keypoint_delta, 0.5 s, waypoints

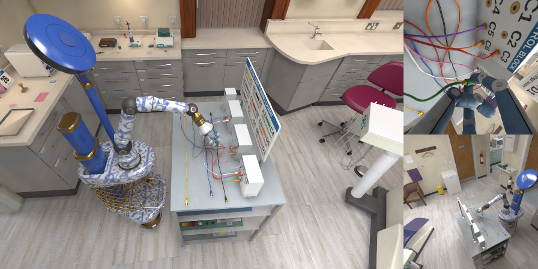R 101 924 734, 58 70 -40, 59 -71 -38, 18, tips 0 29 103, 11 1 147, -11 1 146. Base. Camera 1968, 1 75 66, 100 -2 0

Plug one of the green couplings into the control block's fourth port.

R525535519537489568525510595t500500499i484498493m516499493 B500500500
